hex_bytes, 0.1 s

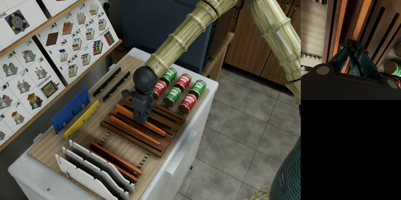R -3 952 738, -5 100 1, 51 2 86, 9. Camera 1884, 3 75 66, 100 -4 0

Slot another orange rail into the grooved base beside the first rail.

7FE801819840806805FF6
